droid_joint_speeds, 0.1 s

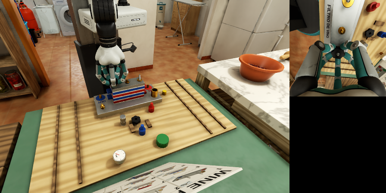R joints 23 26 129 0 26 35, 427 -158 144, 0 0 -100, 51 -86 0, 32, tips 0 -23 147, 23 -8 146, 14 20 146, -13 19 146, -22 -6 146. Torso joints 754. Base. Camera 914 -370 481, -61 48 -63, 60 80 3

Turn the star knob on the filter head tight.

[0.00, 0.01, -0.01, -0.01, 0.03, 1.99, 0.89, 0.000, 0.000, 0.000, 0.000, 0.000, 0.000, 0.000, 0.000, 0.000, 0.000, 0.000, 0.000, 0.000, 0.000, 0.000, 0.000, 0.000, 0.000, 0.00]
